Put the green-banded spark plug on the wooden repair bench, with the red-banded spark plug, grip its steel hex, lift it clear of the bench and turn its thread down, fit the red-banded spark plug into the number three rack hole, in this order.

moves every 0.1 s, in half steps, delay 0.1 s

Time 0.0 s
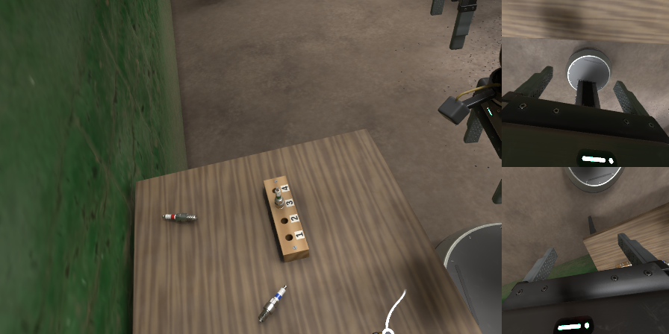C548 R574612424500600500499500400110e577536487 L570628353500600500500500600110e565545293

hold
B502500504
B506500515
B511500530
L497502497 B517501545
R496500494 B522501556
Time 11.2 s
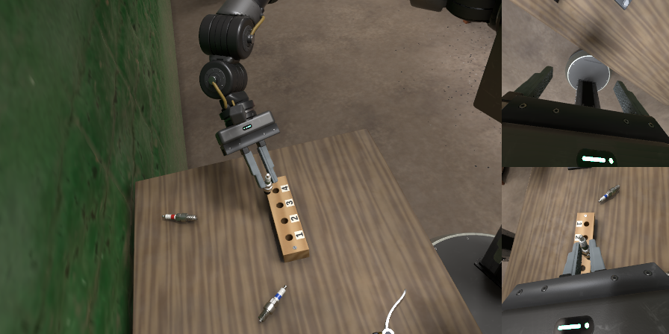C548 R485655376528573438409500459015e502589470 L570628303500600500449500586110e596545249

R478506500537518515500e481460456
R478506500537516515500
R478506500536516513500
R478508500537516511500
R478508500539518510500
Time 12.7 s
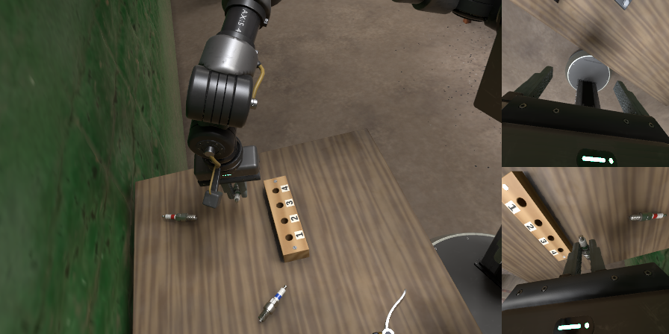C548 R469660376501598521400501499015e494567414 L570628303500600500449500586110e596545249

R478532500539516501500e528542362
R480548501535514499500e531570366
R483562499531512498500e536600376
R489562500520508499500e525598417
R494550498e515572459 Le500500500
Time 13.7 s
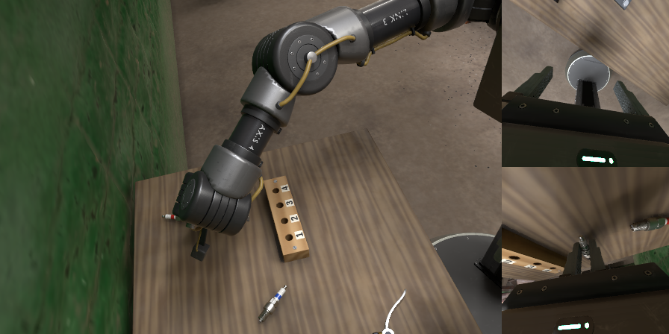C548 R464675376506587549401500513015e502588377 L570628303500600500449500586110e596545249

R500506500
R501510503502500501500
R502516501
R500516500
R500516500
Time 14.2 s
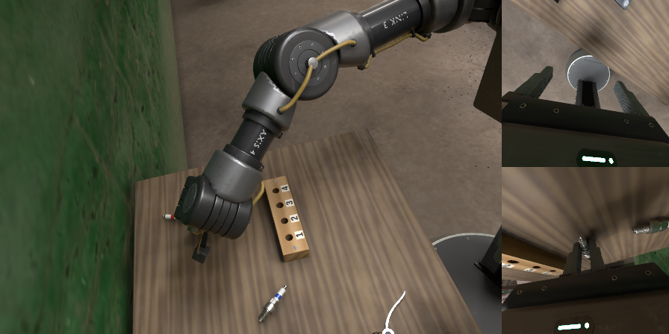C548 R464678376506586550401500513015e502589377 L570628303500600500449500586110e596545249

R500510500500500500527
R500506500
hold
hold
hold
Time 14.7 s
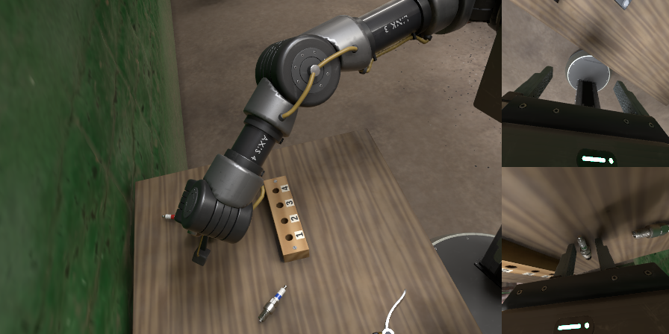C548 R463679376506586550401499513041e503591376 L570628303500600500449500586110e596545249

hold
R504502502
R504486502 L500500500
R502464501
R496436500497506501500
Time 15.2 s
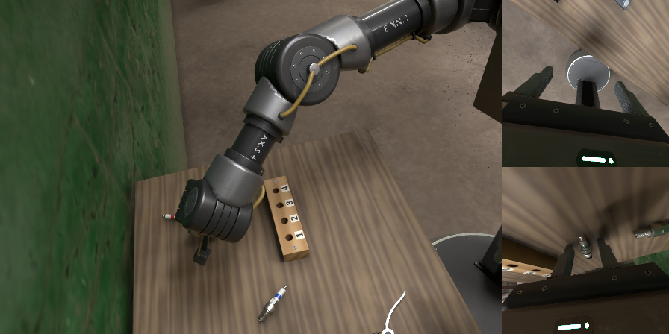C548 R464678376506586550401500512042e503591376 L570628303500600500449500586110e596545249

R494426500493512501500
R487436501488524504500
R480456502483532504500
R475474503482538506500
R471484501482538506500
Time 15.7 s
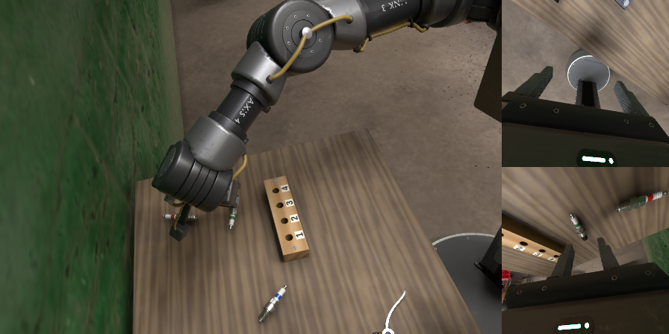C548 R461664376511590541404499528042e501581381 L570628303500600500449500586110e596545249

R471490501484538507500
R471494501484538508500e487502527
R473496502484538508500e484488539
R473498502483538510500e482482549
R473500502485538511500e483480551
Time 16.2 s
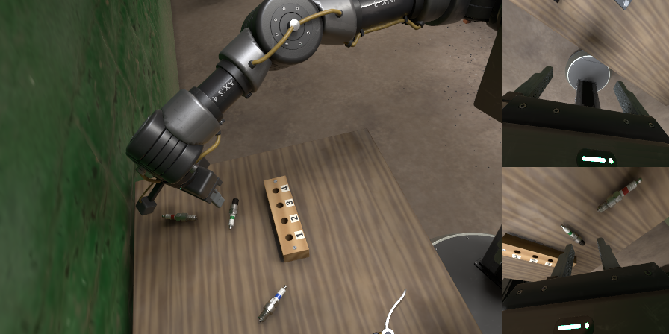C548 R454662376516596524418499557042e498581386 L570628303500600500449500586110e596545249

R472500499486538514500e481488557
R474500500486536514500e483492558
R474500500488538514500
R473500502488538514500
R474500500489538517500
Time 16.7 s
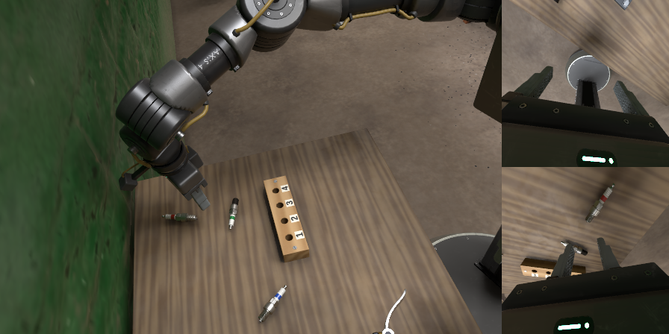C548 R448662377511599509439499579042e494578399 L570628303500600500449500586110e596545249

R473500502489536517500
R474500500491538518500
R474500500491538518500
R474502500492538519500
R474502500494536519500
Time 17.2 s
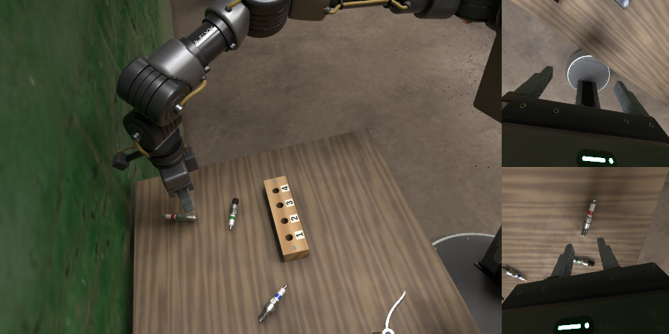C548 R442663377498600500466499594042e492578411 L570628303500600500449500586110e596545249

R475504503497538518500
R474506500497538518500
R473510502497538518500
R474512500499536519500
R476516501501536520500
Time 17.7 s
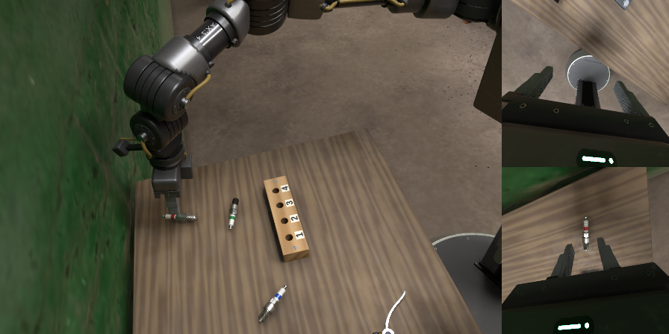C548 R436664377483599500497499600042e491580417 L570628303500600500449500586110e596545249

R480524501500528515500
R487528501501520509500
R494520500500508504500
hold
hold
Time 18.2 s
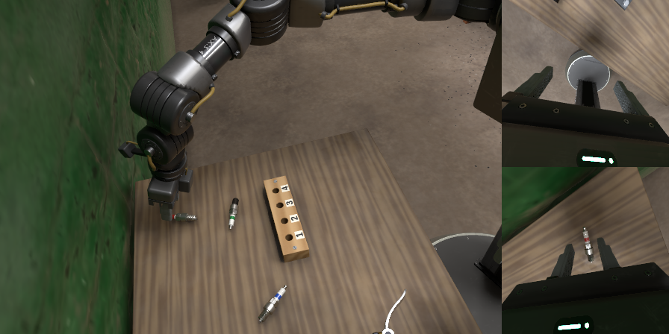C548 R432669377475597504514500599042e490584416 L570628303500600500449500586110e596545249

hold
hold
R499512502500502500500
R501526503
R501538503
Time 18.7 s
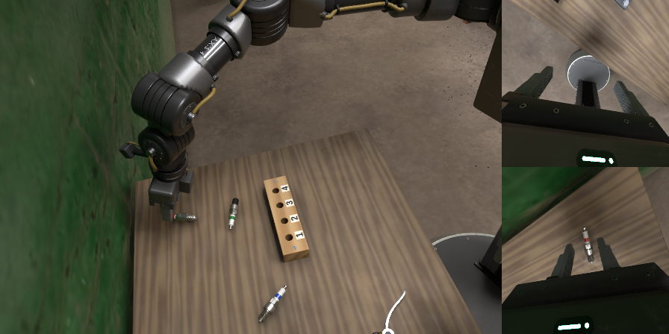C548 R432670377474597504515500599042e490585416 L570628303500600500449500586110e596545249

R501538503
R501534503
R502526501
R500518500
R500512500500500500460
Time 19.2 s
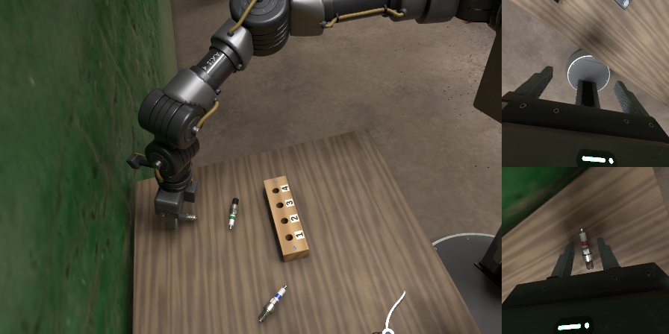C548 R432678378474597504515500599042e490590416 L570628303500600500449500586110e596545249

R500506500500500500460
R500504500500500500460
R500500500500500500463
hold
hold
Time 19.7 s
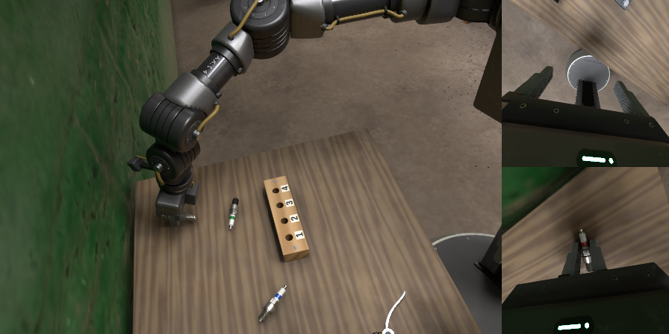C548 R432679378475597504515499599018e490591415 L570628303500600500449500586110e596545249

R500496500
R500480500
R504462502
R516444502497496501500
R533438503498488499500
R561446504500476500500e502454564
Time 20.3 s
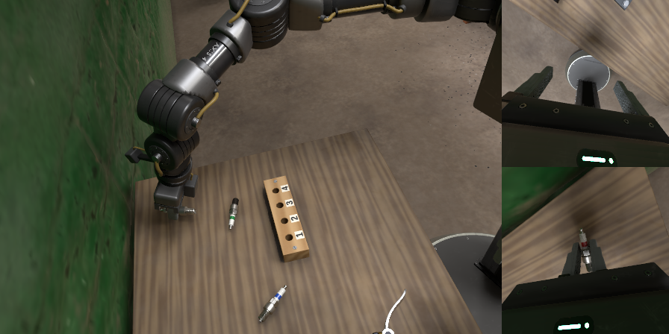C548 R434672378474596503513500599017e490587418 L570628303500600500449500586110e596545249

R586464505501466498500e505456571
R609482508501460498500e508472585
R617492509501456498500e509482577
R624498510501454498500
R624500510501452498500
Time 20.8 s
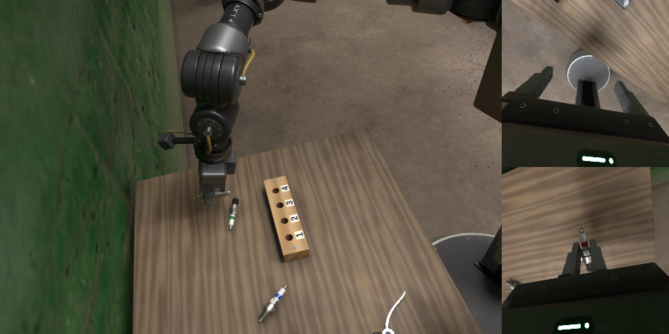C548 R456665379474596496484500599017e491579435 L570628303500600500449500586110e596545249

R628502509501450498500
R626502509499452497500
R626502509499452497500
R624502508501452498500e505500524
R622508507501452498500e503498508
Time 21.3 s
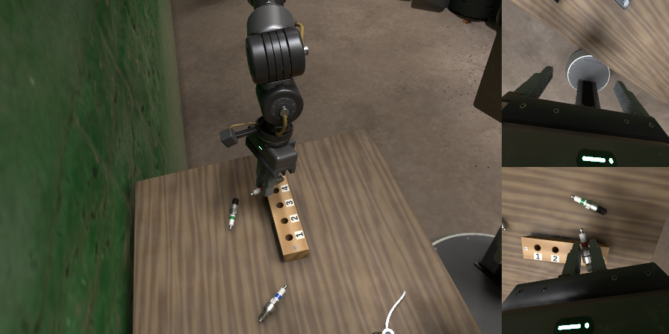C548 R485665382477596486447500585017e494579447 L570628303500600500449500586110e596545249

R616516507501456498500
R604532506501460498500
R584548506501468498500
R554558505501480498500
R527558502501490498500
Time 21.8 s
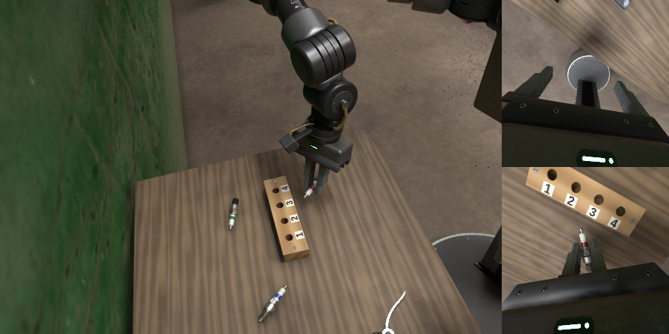C548 R509672383483597480424500564017e493582447 L570628303500600500449500586110e596545249

R509542499500496500500
R502524501500498500525
R500510500
hold
hold
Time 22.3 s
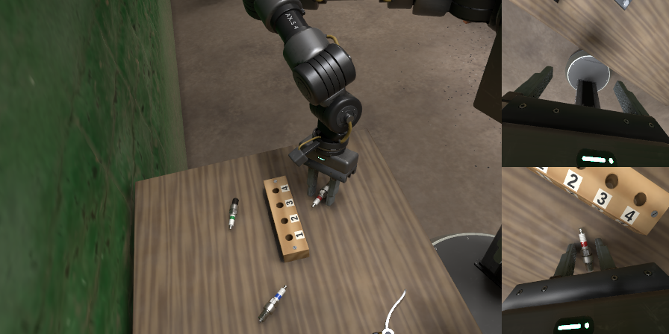C548 R511679383484597480421500562042e493589446 L570628303500600500449500586110e596545249

hold
R500496500507500494500
R502494501513500488500
R502490501523500481500
R502492501528500479500
R500490500531500476500e493470439
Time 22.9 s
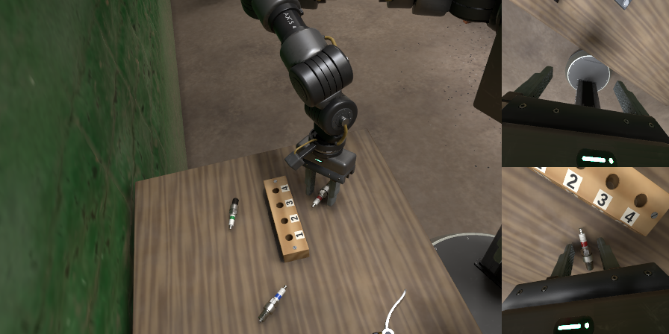C548 R511679384490599487421500562042e492587442 L570628303500600500449500586110e596545249

R502492501531500476500e494472437
R502492501531500476500e497468429
R501494503531500476500e499470428
R501498503531500476500
R501500503532500474500
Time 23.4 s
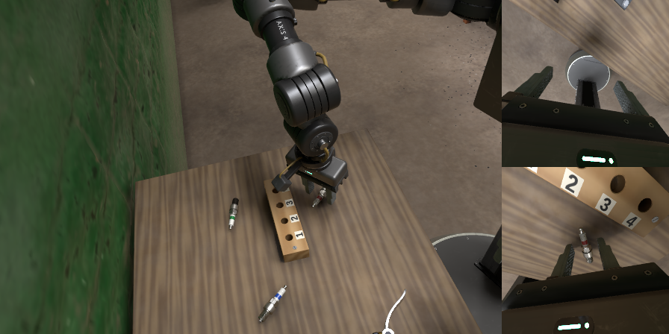C548 R511677384510599512421500562042e491580427 L570628303500600500449500586110e596545249

R502502501532500474500e505494420
R502502501530500475500e508490417
R500502500525500482500
R502500501518500488500
R501502503509500493500
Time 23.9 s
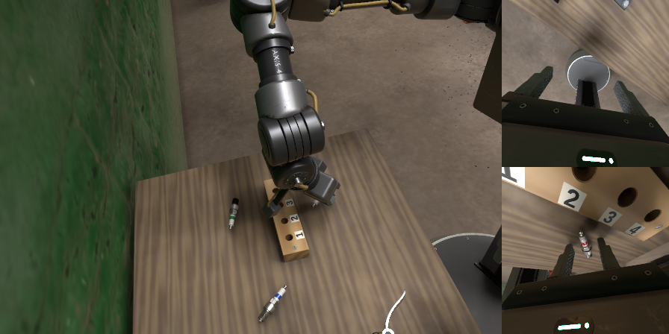C548 R511677384528589535422500562042e492578409 L570628303500600500449500586110e596545249

hold
hold
hold
R501500498
hold
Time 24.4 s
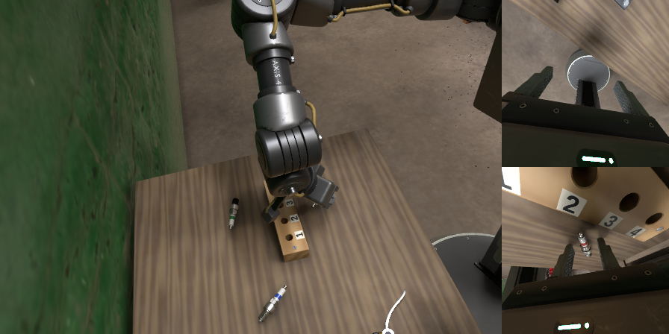C548 R511677384531587539422500562042e492579406 L570628303500600500449500586110e596545249

hold
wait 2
R500504500
R502508501502500501460
R502508501502500501460
R500504500500500500460
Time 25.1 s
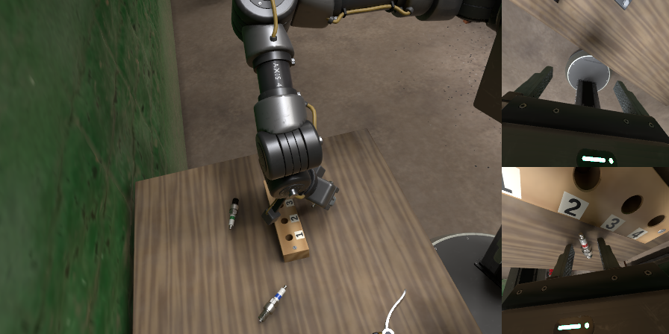C548 R512678384531587539422500562042e492580406 L570628303500600500449500586110e596545249

R500500500500500500463
R500500500
hold
R500498500
R500486500
R500468500e502472505
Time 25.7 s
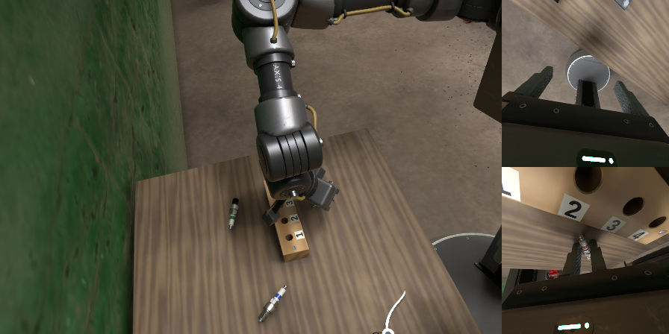C548 R512679384531586540422499562017e492581405 L570628303500600500449500586110e596545249

R498442499497500501500e508436512
R496424498491498505500e513416521
R491422496484496513500
R485430494475492520500
R481452492469492522500
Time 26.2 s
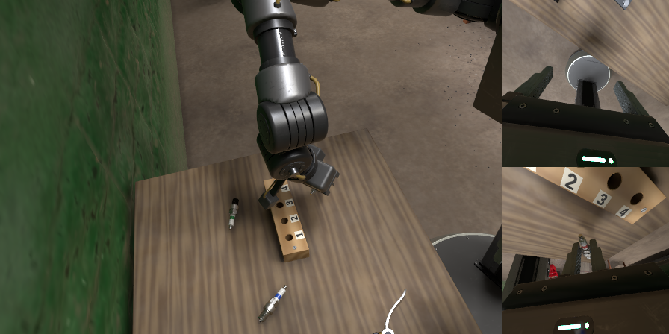C548 R511666384527590535421500561017e494567410 L570628303500600500449500586110e596545249

R480468492467490523500
R480482492465490522500e501492582
R480488492464490524500
R479490493465492522500
R480492492465492522500
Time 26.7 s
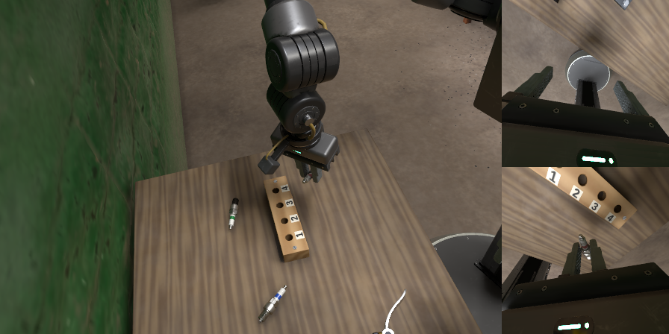C548 R506658382507599511416500555017e495561428 L570628303500600500449500586110e596545249

R480492492463492522500
R480492492463490522500
R480492492463490522500
R480494492464490520500
R480494492462490519500
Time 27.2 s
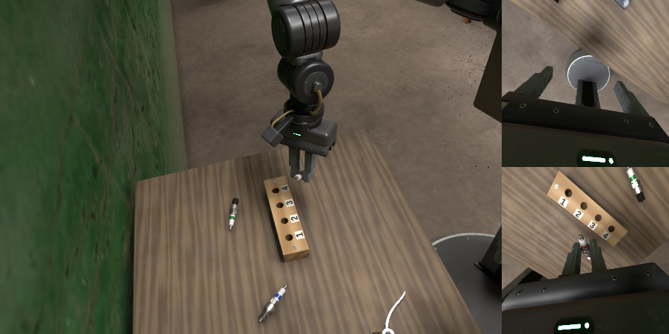C548 R501656380490598482413500548017e497565447 L570628303500600500449500586110e596545249

R480492492462492519500
R480492492460490518500
R481494492460490518500
R480494492460490518500
R480496492461492516500
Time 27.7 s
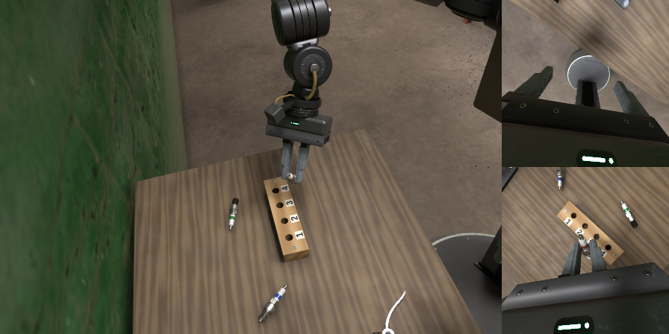C548 R496655378479585452409500541017e503578470 L570628303500600500449500586110e596545249

R480498492459492516500
R480500492459490516500
R480508492459490516500
R479518493462490515500
R484528496471494512500
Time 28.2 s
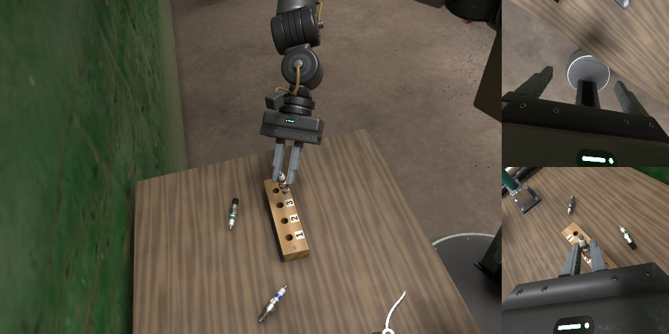C548 R492655376473563427406500535017e514592487 L570628303500600500449500586110e596545249

R492530499482496508500
R498520499
hold
hold
hold
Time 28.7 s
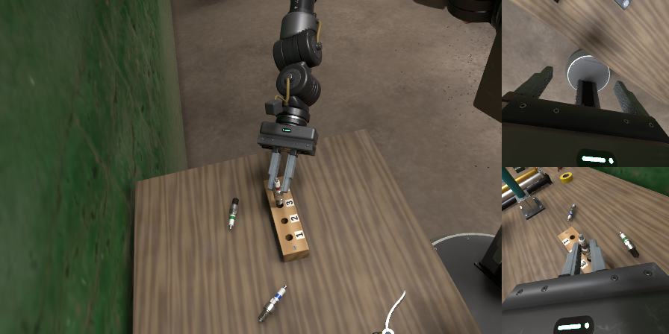C548 R489660375472550418405499532017e517597489 L570628303500600500449500586110e596545249

R501504498499500497500
R501506498497500497500
R500508500
R500508500
R500508500
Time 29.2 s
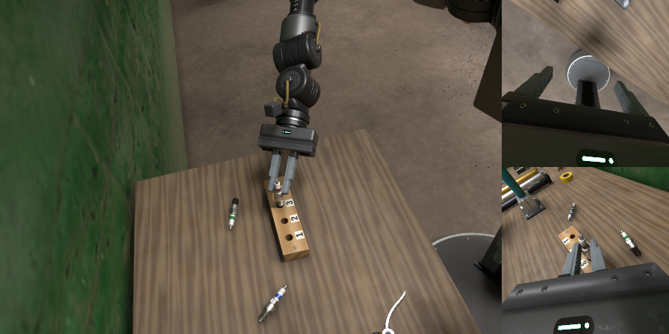C548 R489661375473550417405501532017e516598489 L570628303500600500449500586110e596545249

R500512500
R500514500
R500516500
R503518499e491502490
R503518499
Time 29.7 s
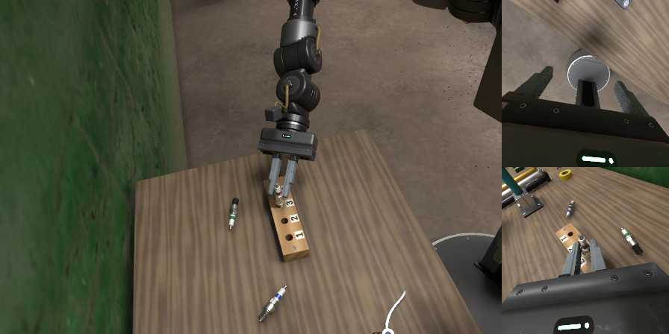C548 R489664375473550418405501532017e516599488 L570628303500600500449500586110e596545249

R503516499
R502514501
R503510499
hold
hold
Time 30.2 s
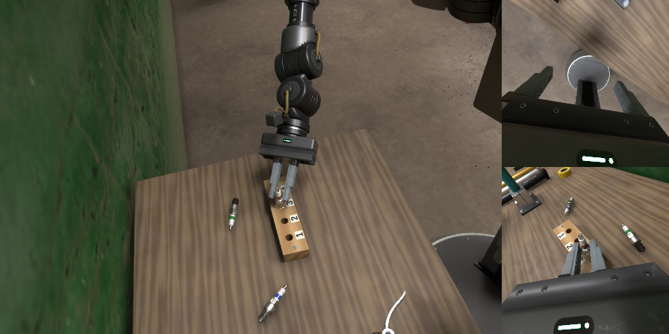C548 R489667375473549417405501532017e514600486 L570628303500600500449500586110e596545249

hold
R503504499501500498528
hold
hold
hold
hold
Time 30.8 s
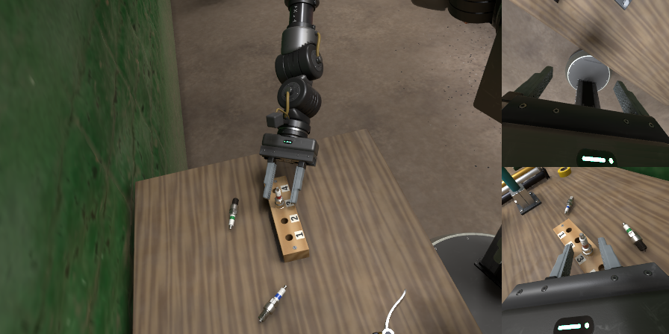C548 R490668375473549417405502532045e514600486 L570628303500600500449500586110e596545249

hold
R501492507
R504480517501500503500
R508462527
R512446535
R514430540
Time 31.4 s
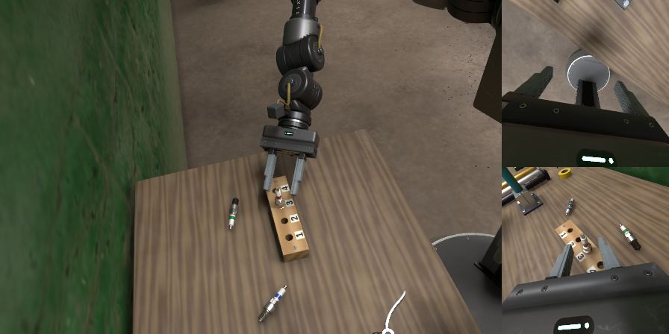C548 R490663379472550418405500532045e517598490 L570628303500600500449500586110e596545249

R516418541
R513420536
R510436528
R506460518
hold
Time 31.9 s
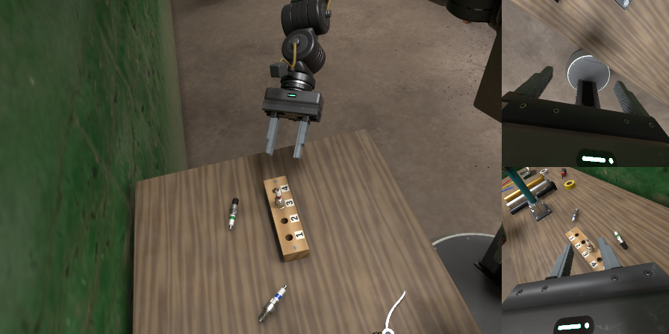C548 R493647387472549418405500532045e531594501 L570628303500600500449500586110e596545249

R499494502
hold
hold
hold
hold
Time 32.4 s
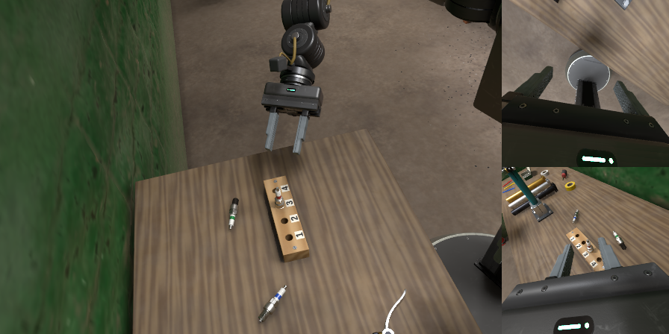C548 R493645388472550418405500532045e532594502 L570628303500600500449500586110e596545249

hold
hold
hold
hold
hold
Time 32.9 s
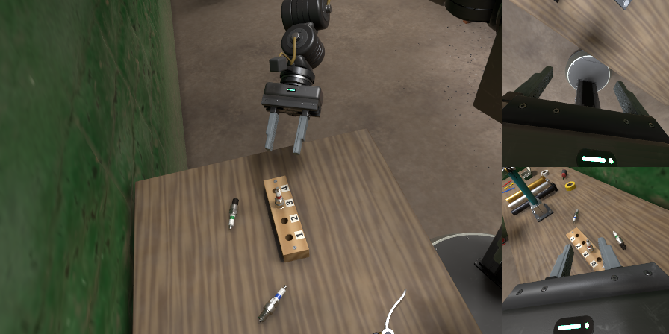C548 R493645388472550418405500532045e532594502 L570628303500600500449500586110e596545249

done
